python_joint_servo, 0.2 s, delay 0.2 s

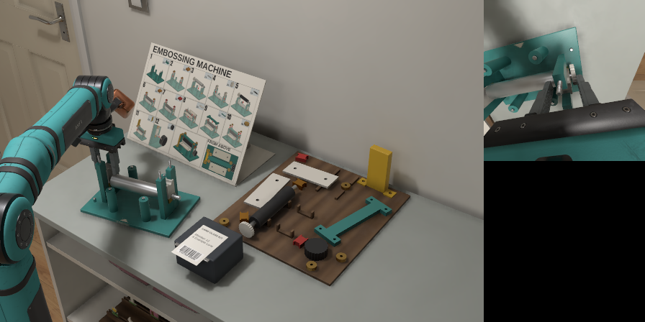R joints -10 -7 106 0 80 18, 579 90 105, 0 0 -100, 13 99 0, 44. Base. Camera -660 -690 1117, 77 26 -58, 29 -96 -3
arm.servo_j([-0.173, -0.119, 1.855, -0.002, 1.400, 0.307])
arm.gripper.move(0.044)
base.move(0.000, 0.000, 0.000)

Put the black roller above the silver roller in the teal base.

arm.servo_j([-0.157, -0.124, 1.766, 0.000, 1.490, 0.296])
